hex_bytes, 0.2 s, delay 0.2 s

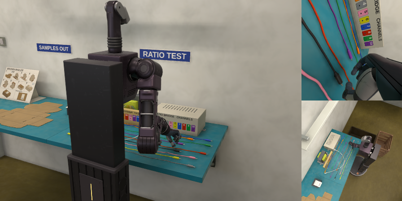R 146 684 1360, 48 84 -24, 43 1 90, 10, tips 14 23 91, 15 55 92, 6 36 62, -8 34 55, -18 32 50. Base. Camera 724, 0 30 95, 100 0 0

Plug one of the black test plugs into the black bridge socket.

8237FB833800800800E08800800800800800800800800800800800800800800800800800800
